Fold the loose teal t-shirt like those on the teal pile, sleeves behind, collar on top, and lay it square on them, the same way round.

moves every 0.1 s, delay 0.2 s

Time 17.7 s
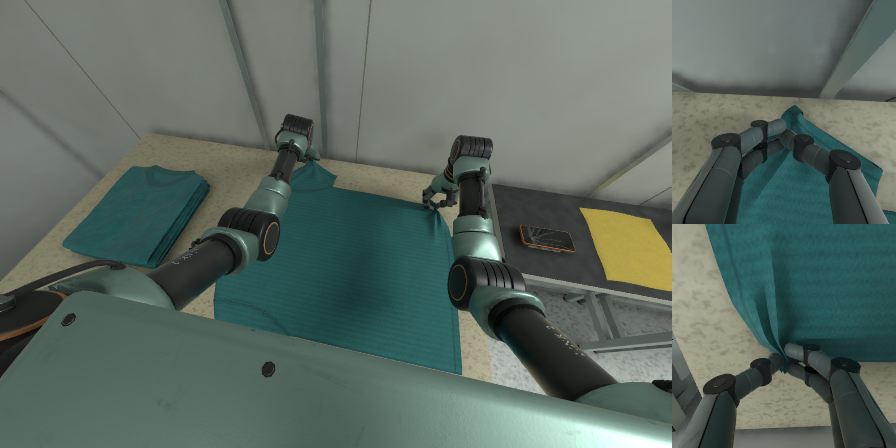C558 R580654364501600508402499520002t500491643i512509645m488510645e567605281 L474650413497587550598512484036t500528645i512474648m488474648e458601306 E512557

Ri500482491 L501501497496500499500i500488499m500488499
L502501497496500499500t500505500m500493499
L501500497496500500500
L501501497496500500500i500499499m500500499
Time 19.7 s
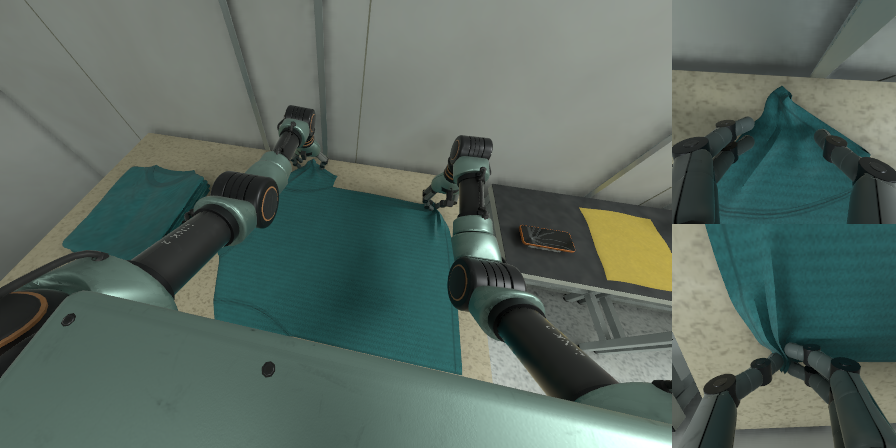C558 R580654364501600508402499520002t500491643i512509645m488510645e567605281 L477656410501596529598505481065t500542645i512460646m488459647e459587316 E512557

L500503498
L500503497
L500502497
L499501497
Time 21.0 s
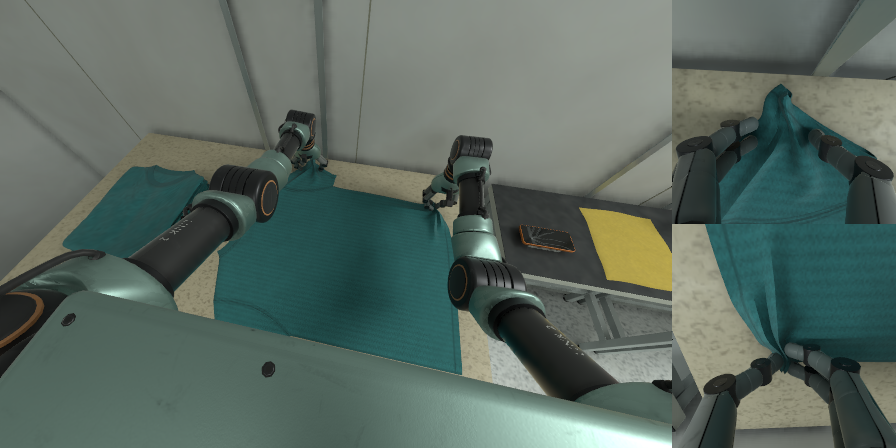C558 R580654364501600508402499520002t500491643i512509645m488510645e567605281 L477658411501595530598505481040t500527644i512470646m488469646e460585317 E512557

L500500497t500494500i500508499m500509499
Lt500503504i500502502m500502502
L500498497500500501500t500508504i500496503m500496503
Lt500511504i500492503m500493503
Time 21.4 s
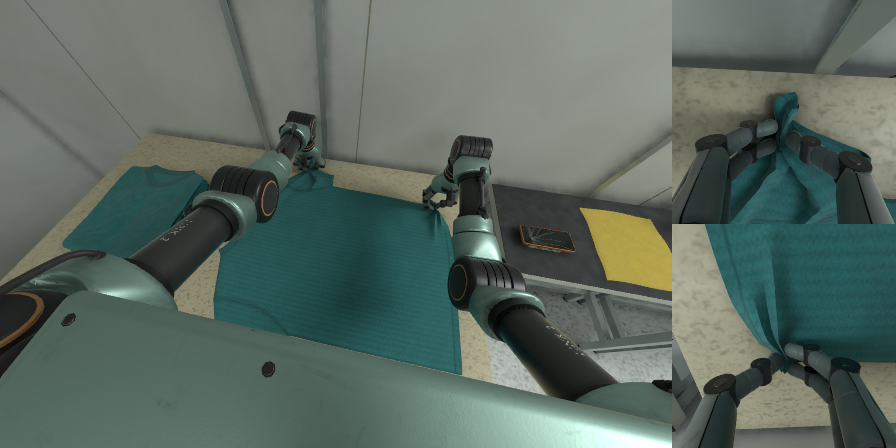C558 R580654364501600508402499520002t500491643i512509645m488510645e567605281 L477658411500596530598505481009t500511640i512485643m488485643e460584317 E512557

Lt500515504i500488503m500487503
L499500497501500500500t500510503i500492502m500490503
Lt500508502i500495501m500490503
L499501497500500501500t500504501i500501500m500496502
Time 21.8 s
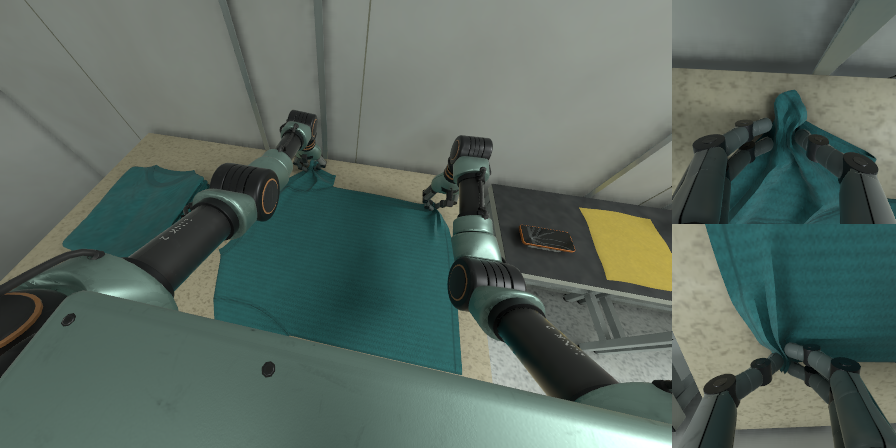C558 R580654364501600508402499520002t500491643i512509645m488510645e567605281 L477658411499595530598507481031t500524645i512475647m488477646e460585317 E512557

Lt500503501i500501500
L500502497500500501500t500498500i500503499m500502500
L500502496500499501500t500490498i500508498m500508498
L499502496500499501500t500482494i500514496m500515496
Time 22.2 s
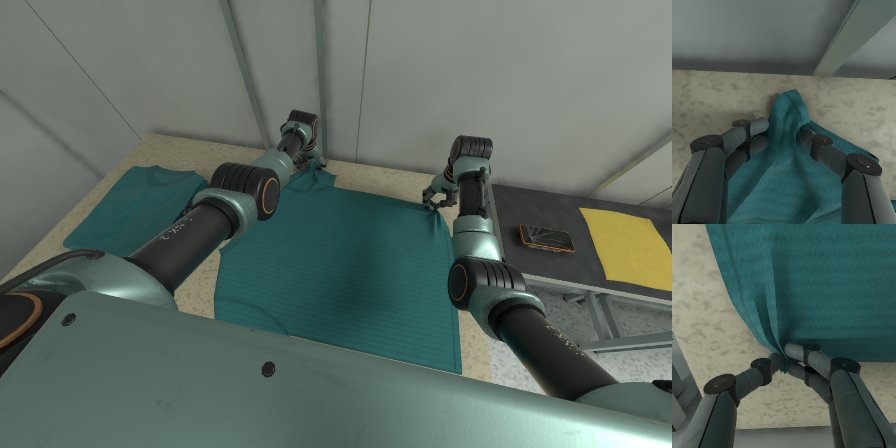C558 R580654365501600508402499520002t500491643i512509645m488510645e567605281 L477658411498595530598508481033t500525645i512476647m488474647e460583318 E512557

L499502496500500502500t500474489i500520493m500522492
Lt500477489i500519493m500520493
L500500497501500502500t500487495i500512496m500513496
Lt500491497i500509498m500509498
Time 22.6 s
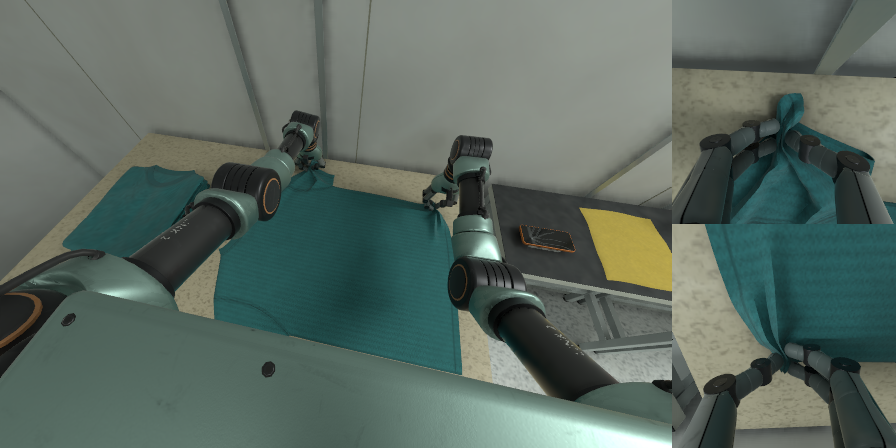C558 R580654364501600508402499520002t500491643i512509645m488510645e567605281 L477658411496595530598510482002t500508639i512489643m488489642e461583317 E512557

L499499497501499502500t500492498i500508498m500508499
L499500497t500490496i500511497m500510498
L499500497500500503500t500489495i500511496m500510497
L499501497500500503500t500486494i500513495m500513496
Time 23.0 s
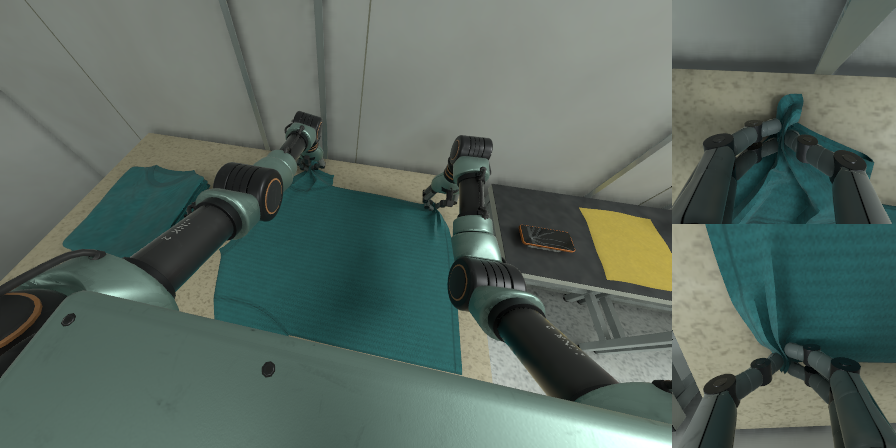C558 R580654364501600508402499520002t500491643i512509645m488510645e567605281 L477658411493595531598513483002t500508641i512489645m488489644e462583317 E512557

L500501497501500503500t500485493i500514494m500513495
hold
Lt500486493i500514494
Lt500487494i500513495m500512496
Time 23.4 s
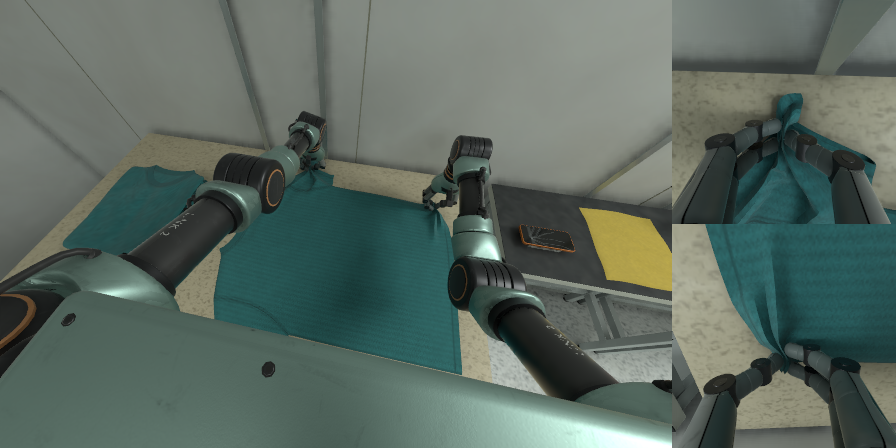C558 R580654364501600508402499520002t500491643i512509645m488510645e567605281 L477658411489594532597517483001t500508642i512489645m488489644e463579319 E512557

Lt500482490i500518492m500517493e500495503
Lt500480489i500519491m500518492e501490504
Lt500479488m500519491
Li500519491
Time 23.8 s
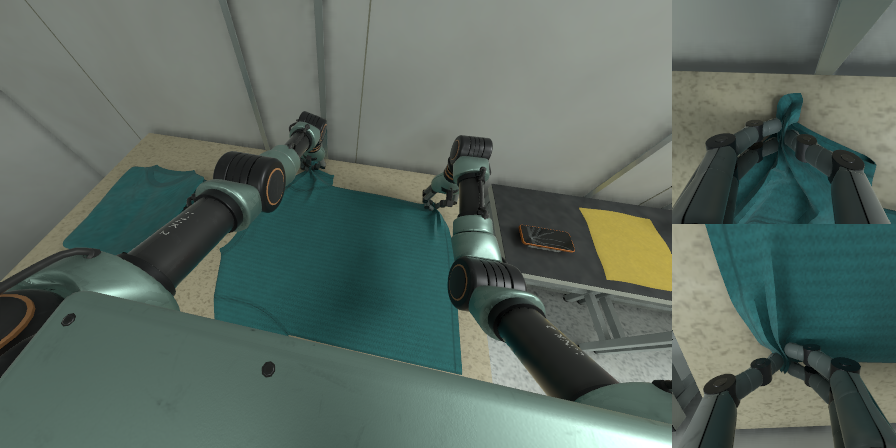C558 R580654365501600508402499520002t500491643i512509645m488510645e567605281 L477658411489594532597517483001t500508642i512489645m488489645e464577319 E512557

L498501496500499500500
Li500520490
hold
hold
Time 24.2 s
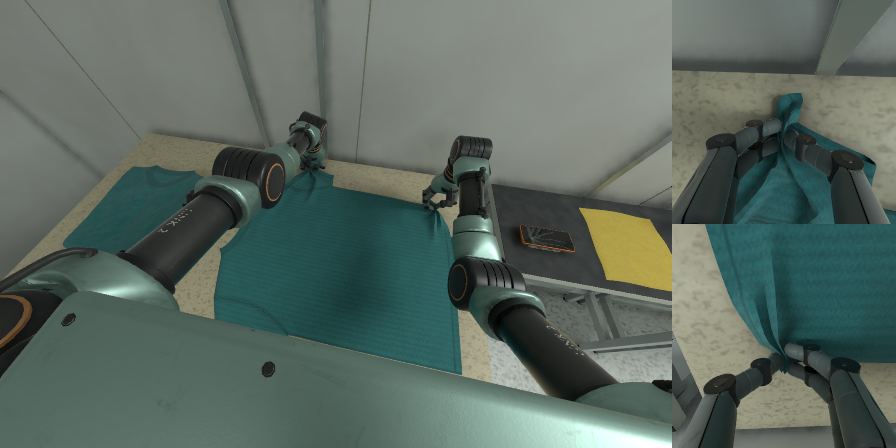C558 R580654364501600508402499520002t500491643i512509645m488510645e567605281 L477658411488594532597517484001t500507642i512489645m488489645e464576319 E512557

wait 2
L499500497e498512495
R499498498501500500500 L499498497501500499500e497526490
R499496498 L498494496
R499495497502500500500 L498491496502501499500
R499494496502500500500 L498487496503501499500
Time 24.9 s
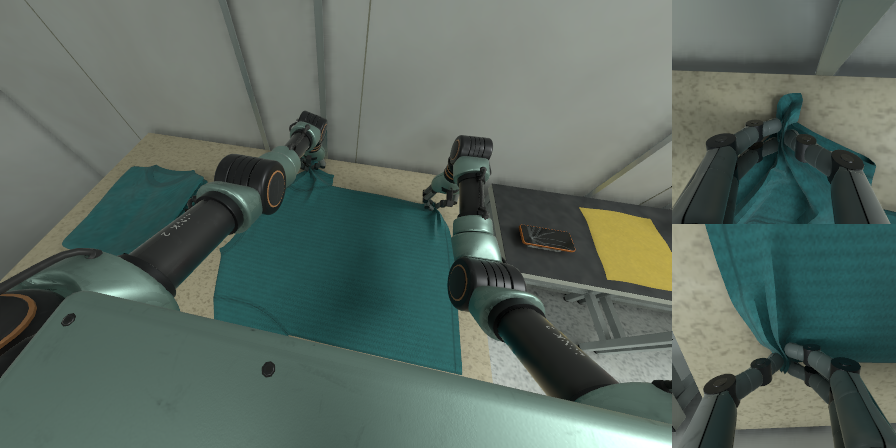C558 R580654364501600509402499520002t500491643i512509645m488510645e567606280 L477658411489594532597517484001t500507642i512489645m488489645e463585316 E512557

R499494494503500500500 L499485494504500498500
R499494494503500500500 L498483493504500498500
R499493494503500500500 L498481492504501498500
R499492493504500500500 L498479490504501498500
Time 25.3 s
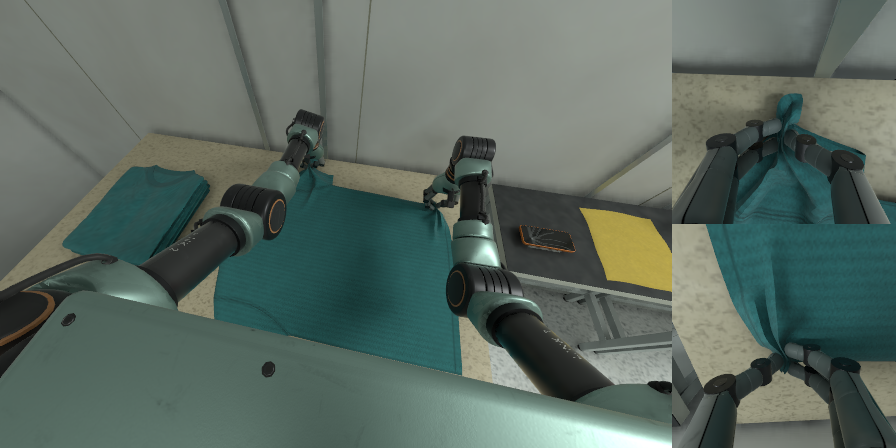C558 R580652363501599512402498520002t500491643i512509645m488510645e566609277 L477653409491593537597516484001t500507642i512489645m488489645e462596309 E512557

R499491491505500500500 L497478487505501498500
R498491488505500500500 L496476483506501497500
R497491487505500501500 L495475479506501497500
R497492486505500501500 L494476476506500497500
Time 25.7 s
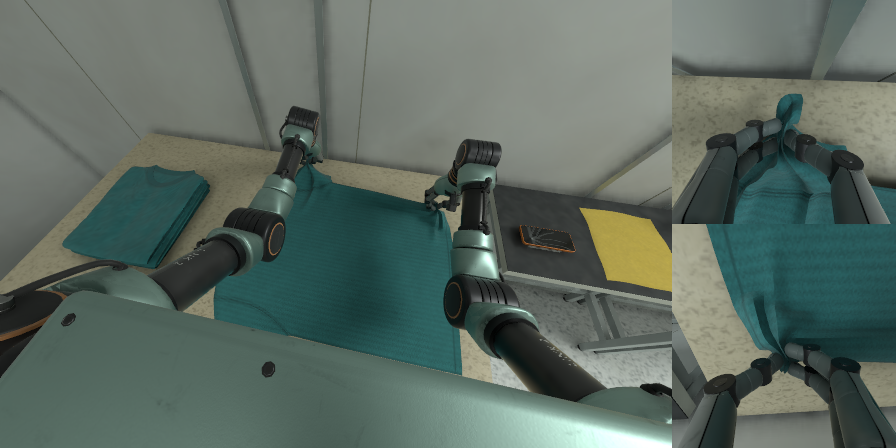C558 R579648360501598519402497520001t500491643i512509645m488510645e565613272 L476644405495590543598514483001t500507642i512489645m488489645e460606302 E512557

R498492485505500500500 L495477475506500497500
R498493485505500500500 L494479472506501497500
R497493485505500500500 L493480470506501497500
R497494484505500500500 L492483468506501497500
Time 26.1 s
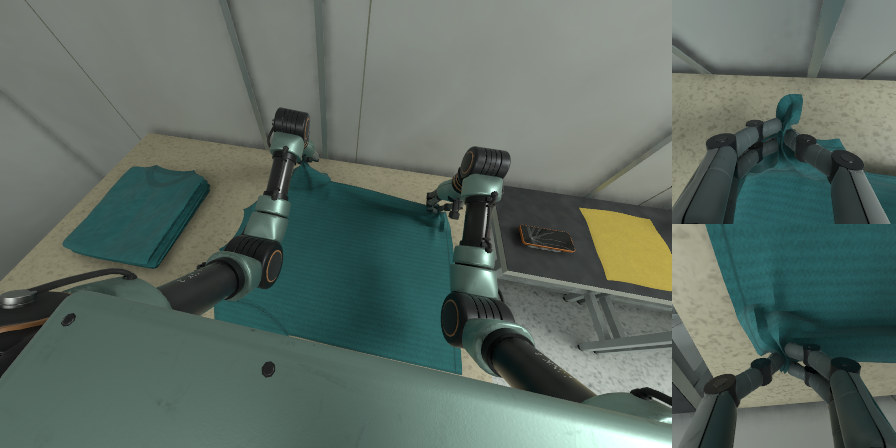C558 R578645354500596527402494519001t500491643i512509645m488510645e564618265 L473633394500585552598510483001t500507642i512489645m488489645e459615291 E512557

R497495483505499500500 L492485465506501497500
R497496483505499500500 L492487464506501497500
R497496483505500500500 L493489464506501497500
R497497483505500501500 L492491463506501497500
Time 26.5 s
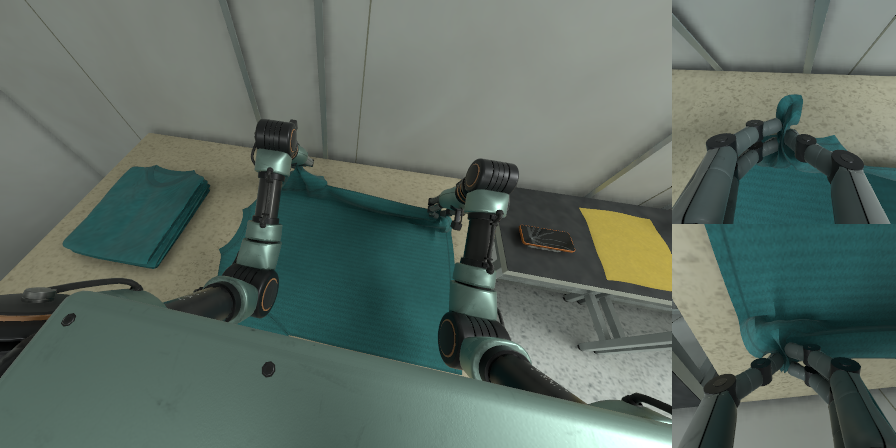C558 R577643347499594534402493518001t500491643i512509645m488510645e563623257 L470627380505580560598507483001t500508642i512489645m488489645e456623279 E512557

R497498483505500501500 L492494461506501497500
R497499483506500500500 L492496462506500497500
R497500483506500500500 L492499462506500497500
R497501483505500500500 L491501462506501497500
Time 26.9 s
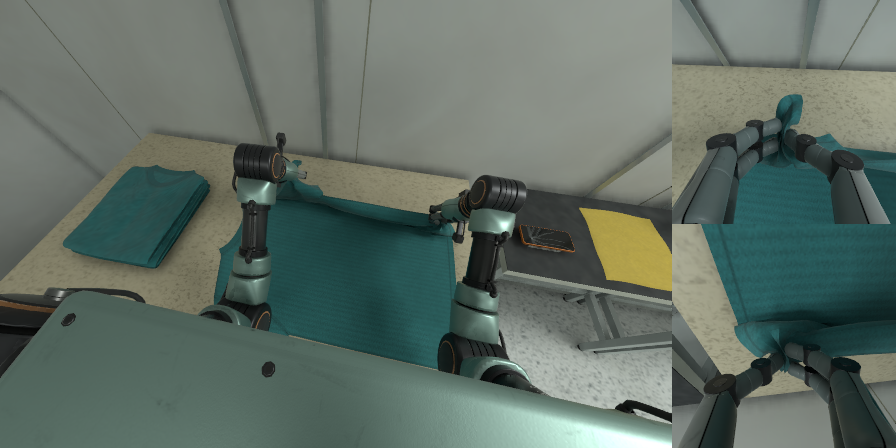C558 R576642342499591540402491517001t500491643i512509645m488510645e562627248 L468624366508575566598505482001t500508642i512489645m488489645e453629262 E512557

R497502485505500500500 L491504463505501497500
R497503486505500500500 L492507465505501497500
R497504485505500500500 L493510465506501497500
R497504486506500501500 L493511466507501497500
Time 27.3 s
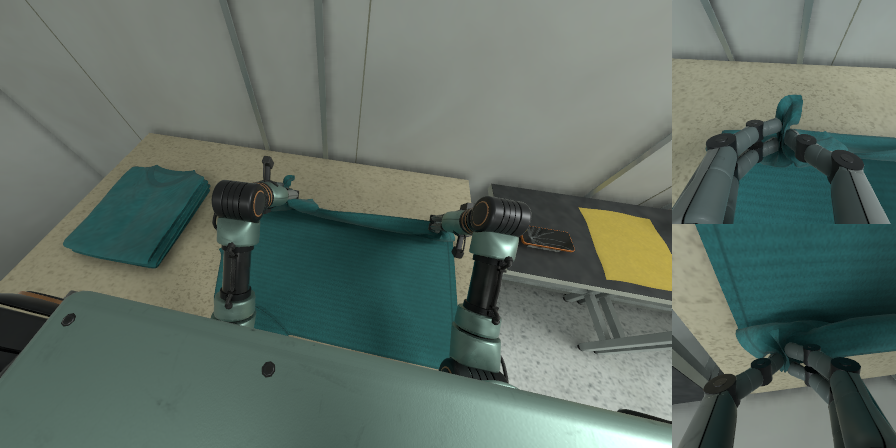C558 R575643336499588548402489517001t500491643i512509645m488510645e561629238 L464625351512568572598502482001t500508642i512489645m488490645e445630241 E512557

R498504487506500501500 L493513469506501497500
R498505488505500500500 L494516472506501497500
R498506489505500500500 L494518474506501497500
R498507490505500500500 L494519476506501497500
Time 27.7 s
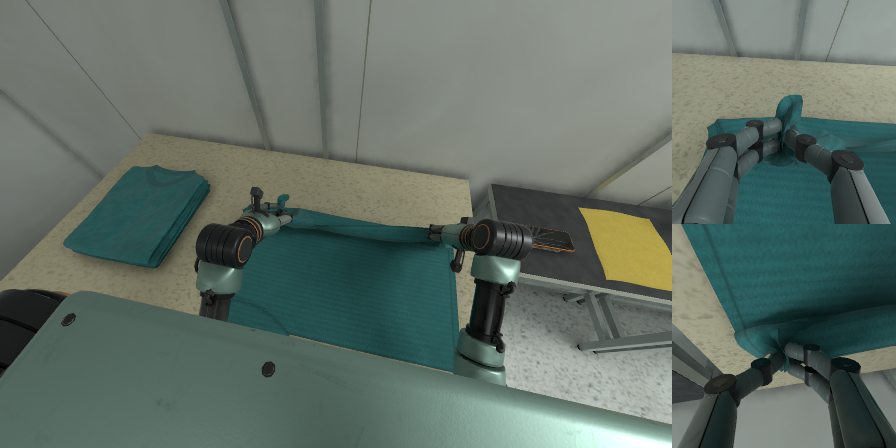C558 R574645330498583555402487516001t500491643i512509645m488510645e561631227 L461631336516560578598499480001t500508642i512489645m488490645e435625218 E512557

R498507491506500500500 L495519479506501497500
R499508493505500500500 L497520482506501497500
R499507494505500500500 L497520486506500497500
R500507495504500500500 L498520490505500498500
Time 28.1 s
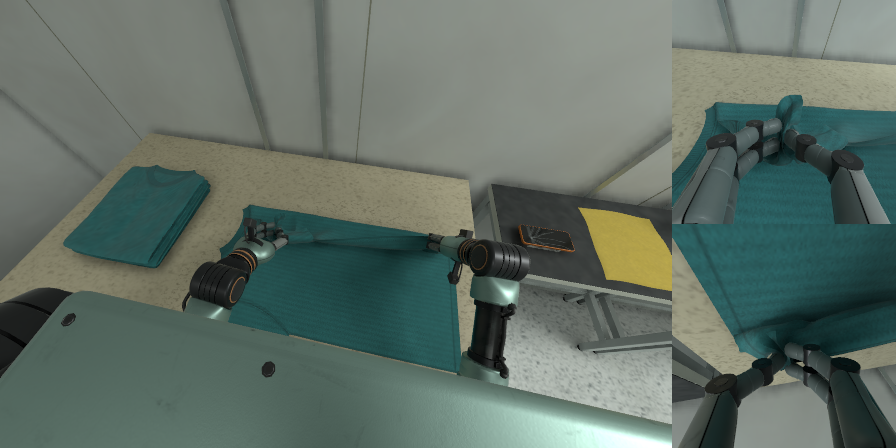C558 R573648327498579561402486515000t500493642i512509645m488508644e560630217 L460639328520553582598497479001t500508642i512489645m488490645e427615202 E512557

R500506496504500500500 L498518492504501498500
R500506498503500500500 L499516495504501498500
R499505498503500500500 L499513497504500499500
R500504499 L499511498503500499500
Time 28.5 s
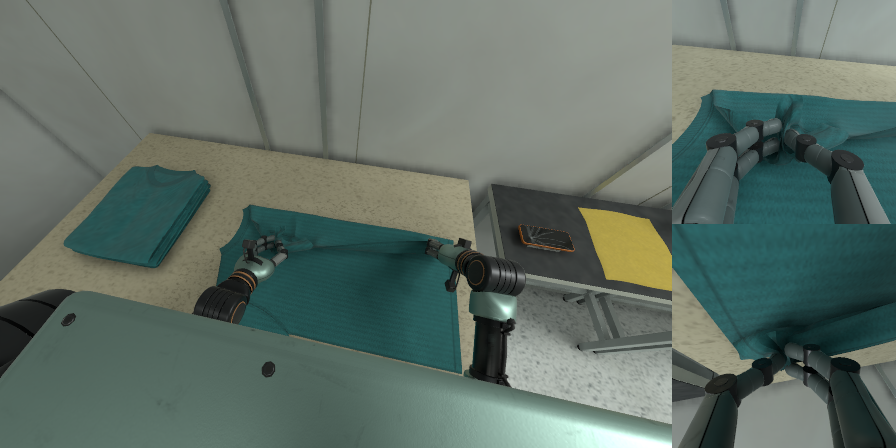C558 R573651325498575566402485514000t500493642i512509645m488508644e560630212 L459647324522547586597495478001t500508642i512489645m488490645e425611198 E512557

R500503499502500500500 L500508498
R500502500 L500506499501500499500
R500502499501500501500 L500504500501500499500
L500502500
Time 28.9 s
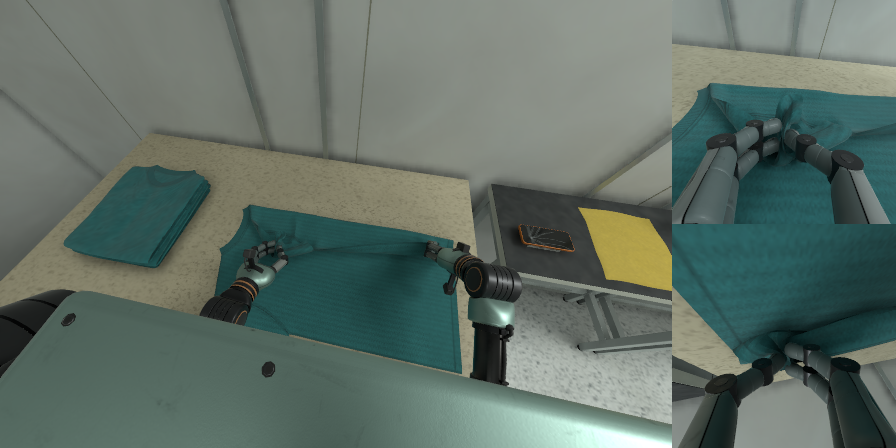C558 R573653325498573568402485514000t500493642i512509645m488508644e560629209 L459651323523543588597495477001t500508642i512490645m488490645e426610197 E512557

hold
R500499500
hold
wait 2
L500500500
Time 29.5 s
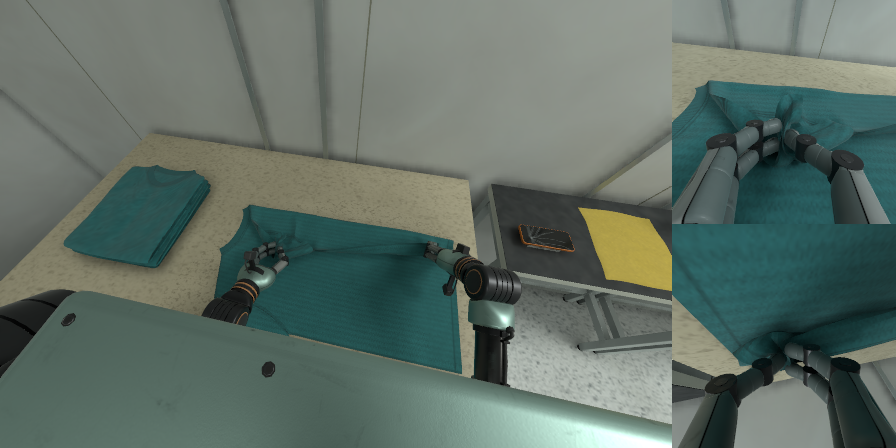C558 R573653325497573568402484513000t500493642i512509645m488508644e561629209 L459652323523542588597494477001t500508642i512490645m488490645e426610197 E512557

R500500501 L500500501
hold
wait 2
R500497500 L500496500
R500496500 L500492502
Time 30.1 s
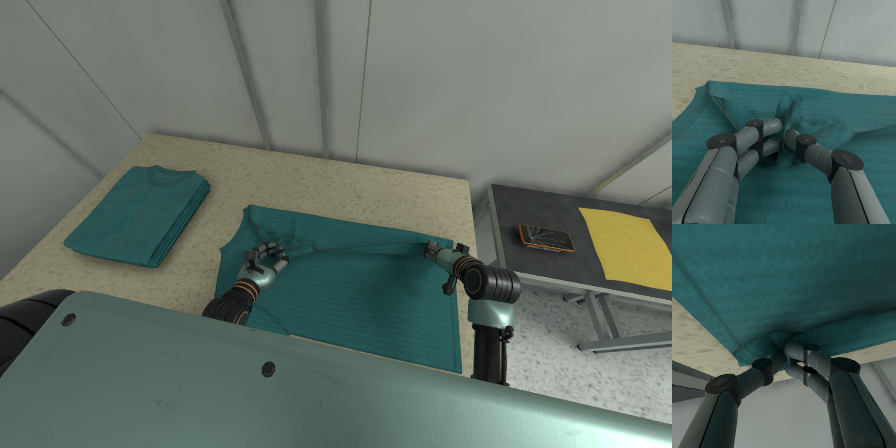C558 R573653325497573568402484513000t500493642i512509645m488508644e561629209 L459652324523542588597494477001t500508642i512490645m488490645e426611197 E512557

R500494501 L500486504
R500491501499500499500 L501480506499500500500
R501488503 L501473508498500501500
R501486504499500500500 L501470511498500501500
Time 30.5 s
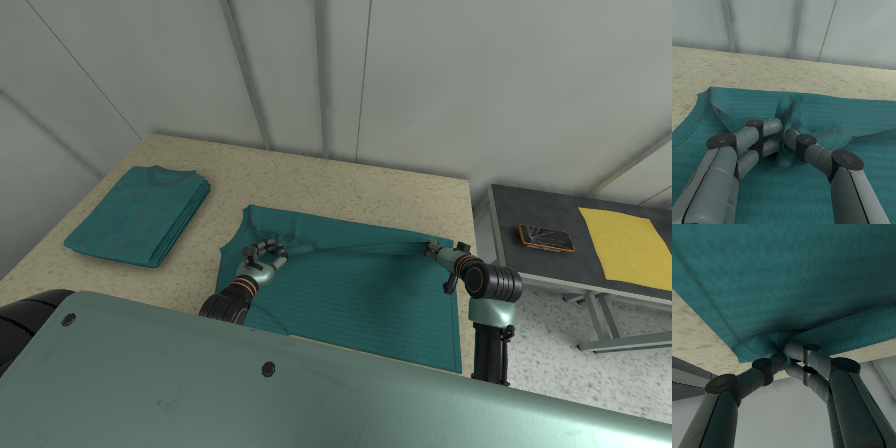C558 R573650326498573568402485514000t500493642i512509645m488508644e561629211 L459646326523543587597494477001t500508642i512490645m488490645e424611199 E512557

R501486505498500500500 L502468513
R501485506 L502468516498500500500
R502485508498500500500 L502470520498500501500
R502485510 L503473524498500501500
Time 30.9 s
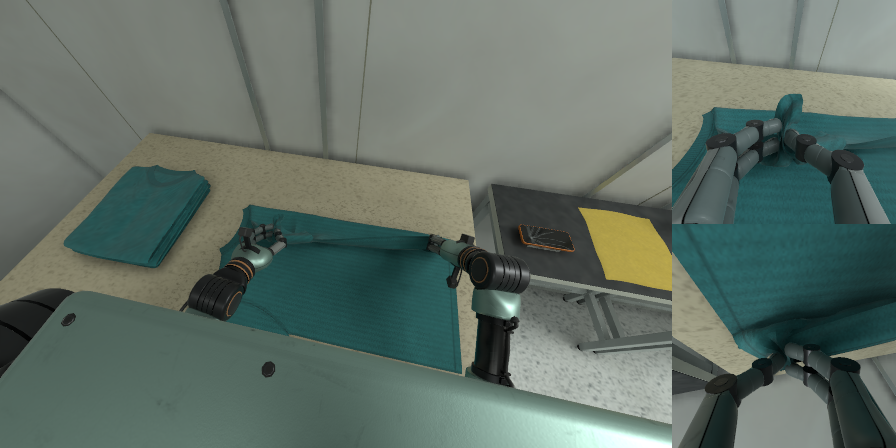C558 R573645328498575566402485514000t500493642i512509645m488508644e561630216 L459634331523545586597494478001t500508642i512490645m488490645e420615206 E512557

R503487512499500500500 L504475526
R503488513499500500500 L504476527498500500500
R503489513498500500500 L504478528498500501500
R503490514 L505481530498500501500
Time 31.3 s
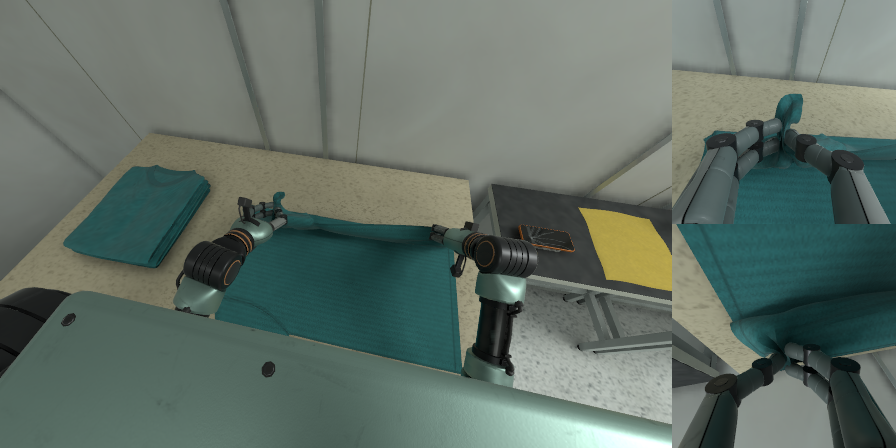C558 R574639333498576565402485514000t500493642i512509645m488508644e563631225 L461622343522548585597495478001t500508642i512490645m488490645e420623223 E512557

R503492515499500500500 L506484532498500501500
R503494515499500500500 L506487532498500500500
R503497515498500500500m500482492 L505491532498500500500
R504498515 L505495532498500501500
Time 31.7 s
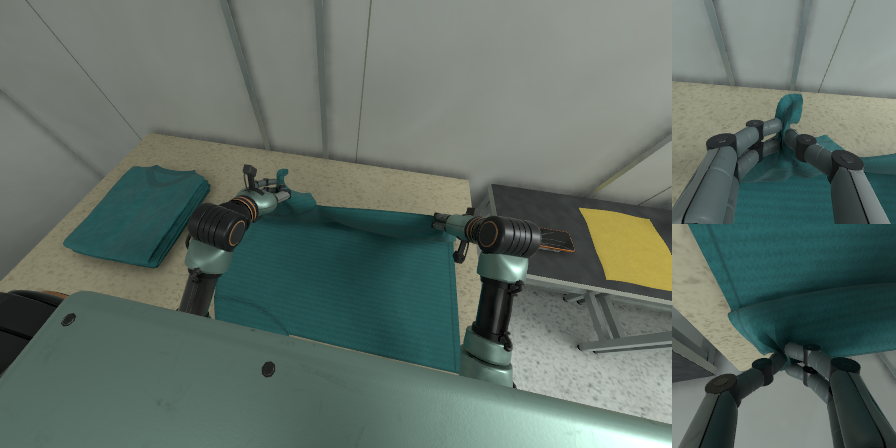C558 R575637339498577563402485515000t500493642i512509645m488508644e564630234 L463617355522551583597495478001t500508642i512489645m488490645e426628243 E512557

R504500516499500499500 L505500531
R504502516499500499500t500522487m500482491 L505504529499500500500
R503504516499500500500 L503509527498500500500
R503506515499500500500i500481491 L503512525498500501500
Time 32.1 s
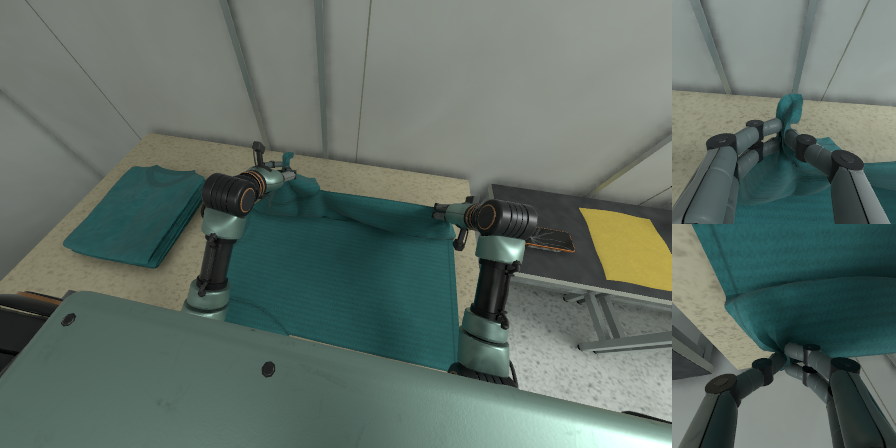C558 R577637346498579561402486515000t500493642i512509645m488508645e565628241 L465617369521553582597495478001t500508642i512489645m488490645e433629257 E512557

R503507513499500500500 L503515522498500501500
R503508511499500500500 L503516518
R502508509499500500500 L502514514499500500500
R501507507499500499500 L501513510
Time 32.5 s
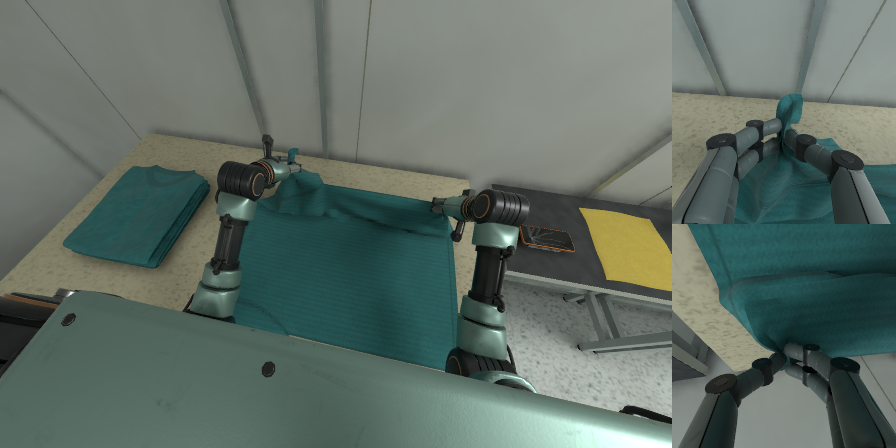C558 R578641353498580560402486515000t500492643i512509645m488508645e565627246 L466625380521556580597495478001t500508642i512489645m488490645e436628264 E512557

R500504504 L500509506
R500502502500500500500 L500505503499500500500
L500501501
hold
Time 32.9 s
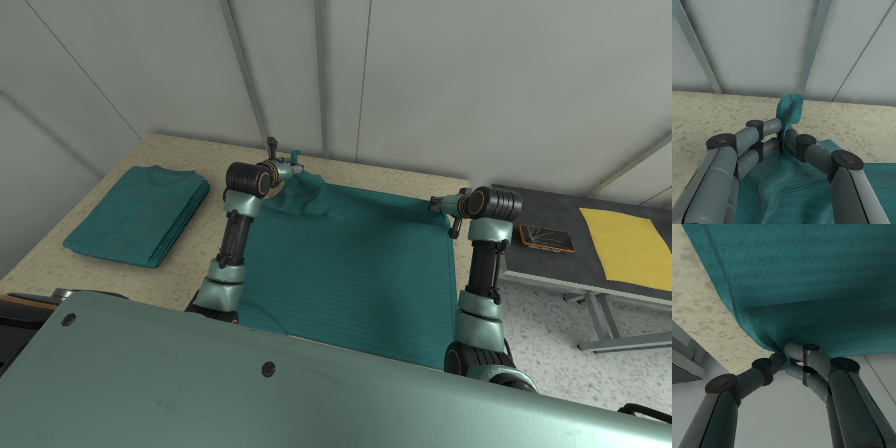C558 R579643355498581559402487515000t500492643i512508645m488508645e565626248 L467628383521557579597495478001t500508642i512489645m488490645e437628266 E512557

hold
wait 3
R500499498
hold
hold
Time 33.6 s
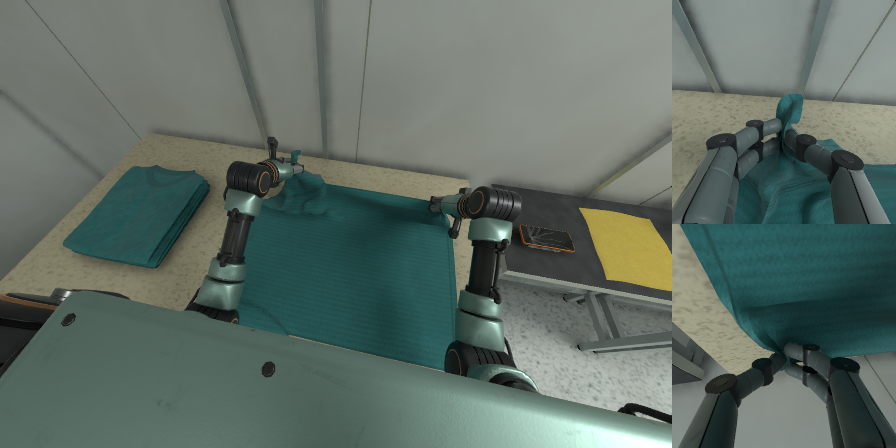C558 R579643355498581559402487515000t500492643i512508645m488508645e565626248 L467628383521557579597495478001t500508642i512489645m488490645e437628266 E512557

hold
R500500500499500500500 L500500502499500501500
R500500501 L501501506497500501500
R501500502498500500500 L502502511495500502500
R501501503497500500500 L503503516494499503500
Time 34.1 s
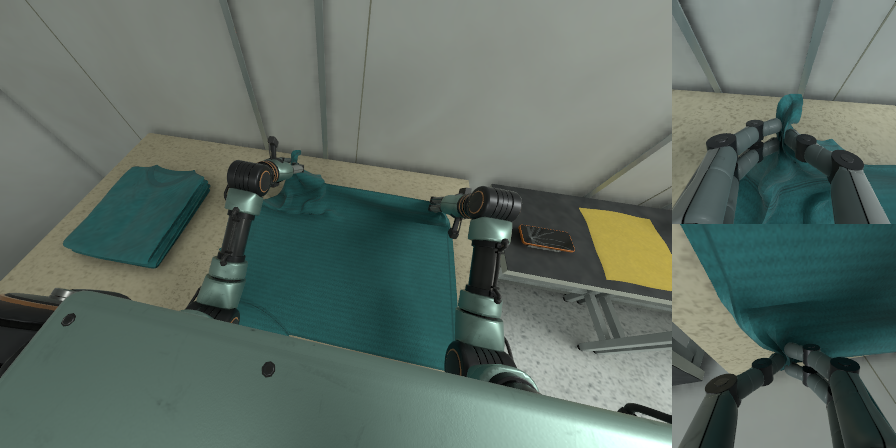C558 R579644355498582558402487515000t500492643i512508645m488508645e565626249 L467629385520560578598495478001t500508642i512489645m488490645e438627268 E512557

R501502504497500500500 L503504518493499503500
R501502504497500499500 L503505518492500503500
R501501503497500499500 L503507517492500503500
R500502503497500500500 L503508516492500502500
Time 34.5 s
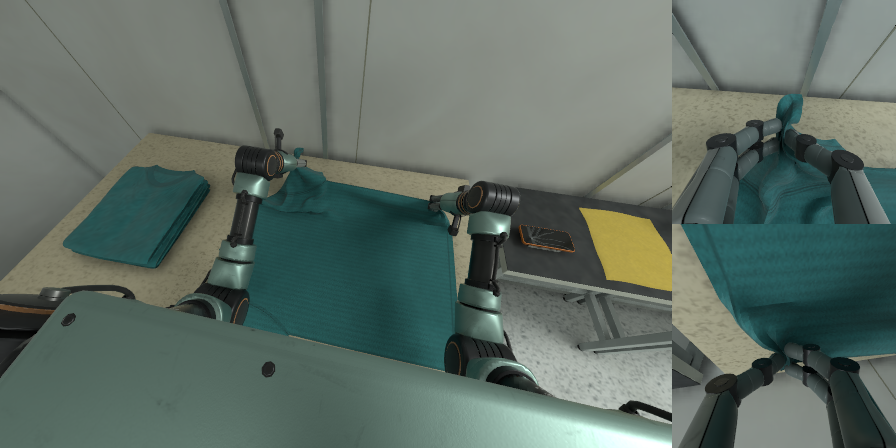C558 R579645357499584554402488516000t500492643i512508645m488508645e565625252 L468632392517569571598498479001t500508642i512489645m488490645e443624278 E512557

R501503503497500500500 L503509515492499502500
R501502503 L503509514493499503500
R501502503498500500500 L503511514493500503500
R501503502497500500500 L503511513493500503500
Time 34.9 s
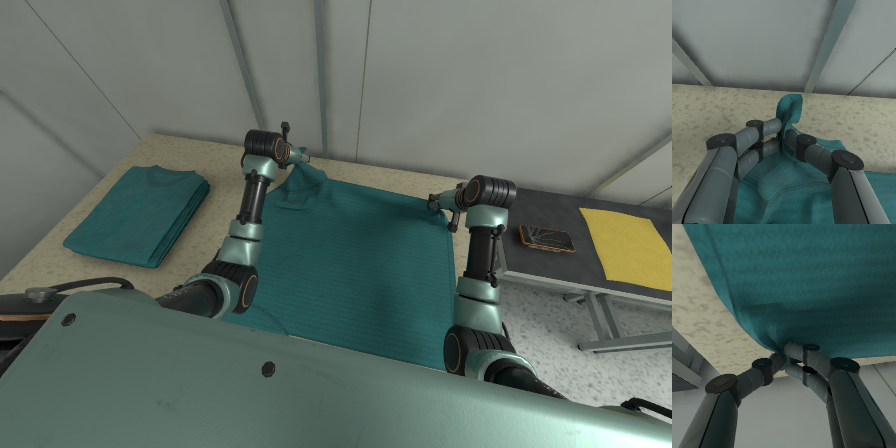C558 R579646358499586551402489516000t500492643i512509645m488508645e565624255 L469637399513577562598499480001t500508642i512489645m488490645e447619287 E512557

R500502502497500499500 L502508510494500502500
R500501501 L501505506496500501500
L500502502
hold
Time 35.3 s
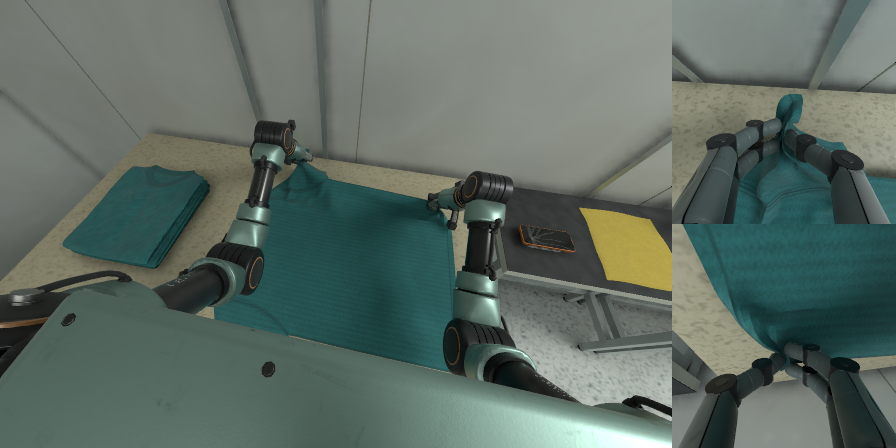C558 R580647359499588548402490517000t500492643i512509645m488508644e565623257 L470641403512582556598500480001t500508642i512489645m488490645e449614294 E512557

hold
hold
hold
hold
L499498498
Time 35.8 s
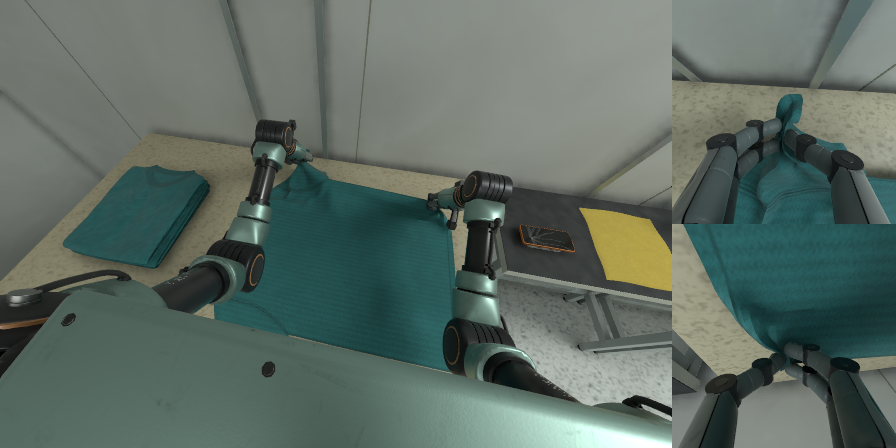C558 R580647359499588548402490517000t500492643i512509645m488508644e565623257 L470641403512582556598500480001t500508642i512489645m488490645e449614294 E512557

R500498498 L499496497501500500500
R499497496501500500500 L499495494502500500500
R499497495 L498494492502500499500
R499497495501500500500 L498492490503500499500
R499497494502500500500 L497490488504500499500
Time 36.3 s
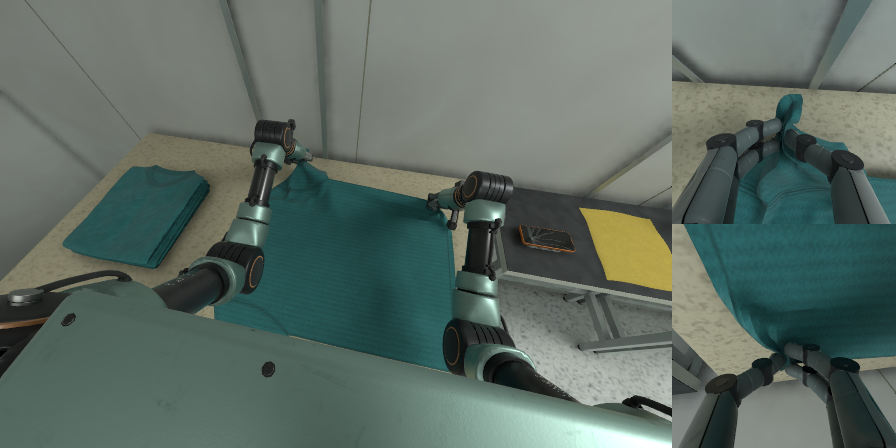C558 R579647359499587549402490517000t500492643i512509645m488508644e565623256 L470640401512581558598500480001t500508642i512489645m488490645e449616292 E512557

R499496493502500500500 L497490485504500499500
R499496492502500500500 L497488484505500498500
R498496491502500500500 L497488482505500498500
R498496491503500500500 L496490481505500498500
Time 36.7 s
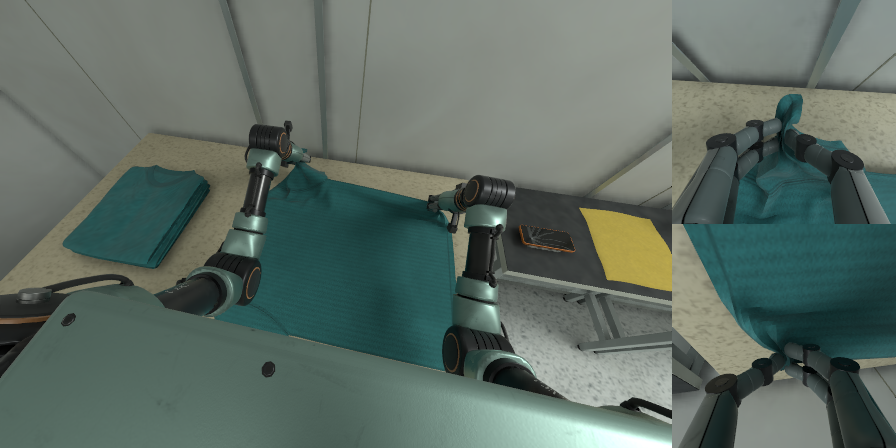C558 R579646356499586551402489517000t500492643i512509645m488508644e565624253 L469636396513577562598499480001t500508642i512489645m488490645e447620286 E512557

R498497491503500501500 L496491480505500499500
R499497491 L495491479505501499500
R499497490502500500500 L495492478505501498500
R498497490503500500500 L495494478505500498500
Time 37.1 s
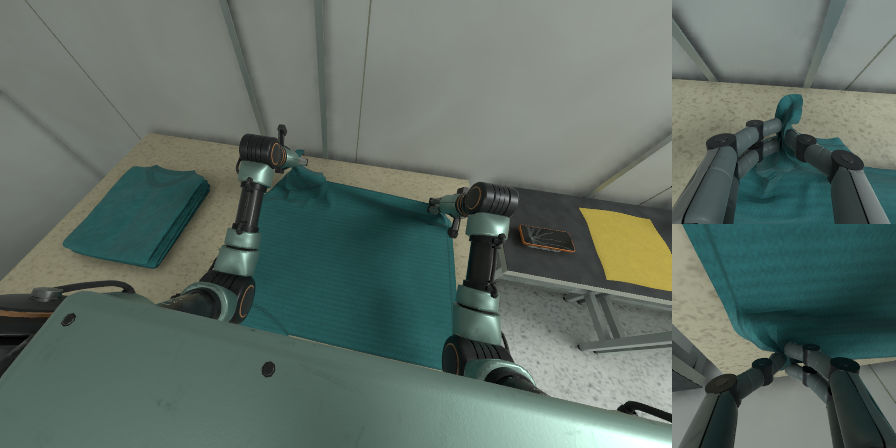C558 R578645353498584554402488516000t500492643i512509645m488508645e565626249 L467631388515572568598499480001t500508642i512489645m488490645e443624278 E512557

R498499490503500500500 L495496476505500498500
R498499490 L495497475505500498500
R498499489502499500500 L495499475505500499500
R498500489503499500500 L495501474505500499500
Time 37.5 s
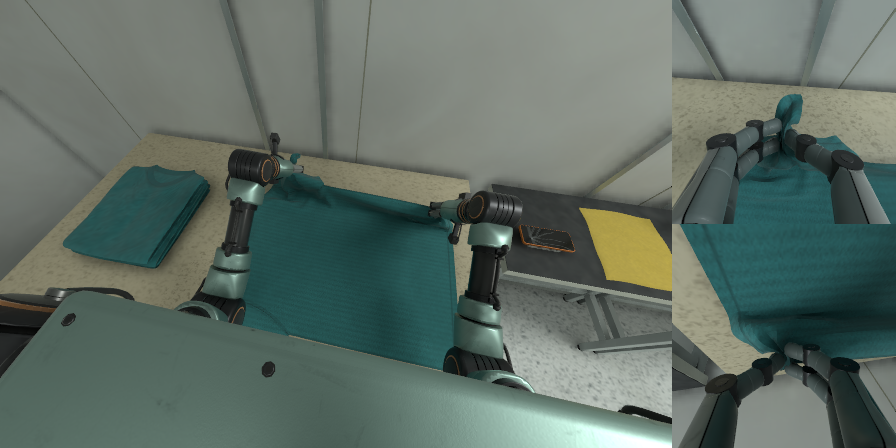C558 R578644349499582557402487516000t500492643i512509645m488508645e564628244 L465629378517566573598497479001t500508642i512489645m488490645e438628267 E512557

R498501488503500500500 L495502473505500498500
R497501488502500500500 L494503472505500498500
R497501488502500500500 L494506472505501498500
R498502488502500500500 L494508473505501498500
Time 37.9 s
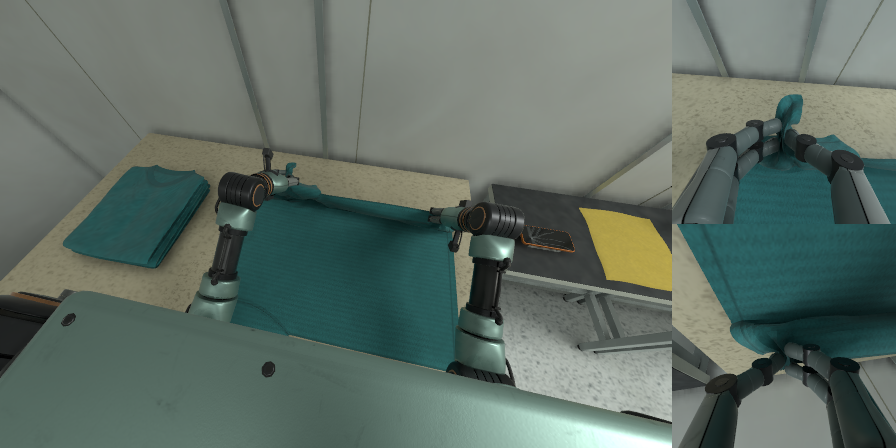C558 R577645345498580560402487515000t500492643i512508645m488508645e563629238 L463630369518560577598497479001t500508642i512489645m488490645e432629252 E512557

R498503488502500500500 L495510474505500498500
R498503489503500500500 L495511474505500499500
R498505489 L495513475505500499500
R499505490502500500500 L495514477505500498500
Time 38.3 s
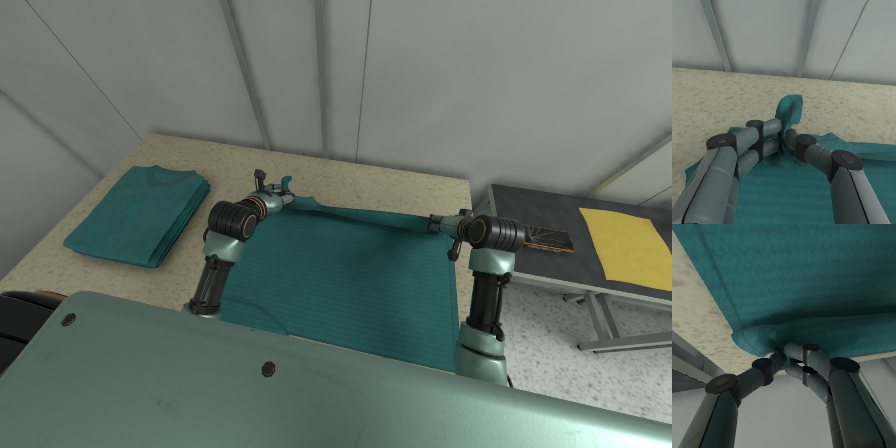C558 R576646340498578562402486514000t500492643i512508645m488508645e563630231 L461634357520554582598496479001t500508642i512489645m488490645e425628236 E512557

R499506491503500501500 L496516479506500498500
R498506491 L496517481506500499500
R499507491502500500500 L497519482505500499500
R499507492503500500500 L497519483505501498500
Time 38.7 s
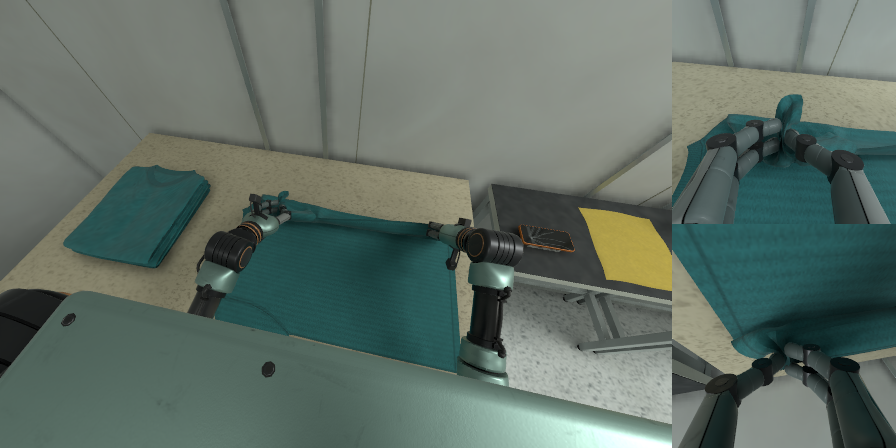C558 R575649337497576565402485514000t500492643i512508645m488508645e563631225 L459640348521547586597495478001t500508642i512489645m488490645e422623222 E512557

R499507493 L497518486504501498500
R498506494502500500500 L497516488504500499500
R499506495 L498513491503500499500
R500504496501500500500 L499511492503500499500
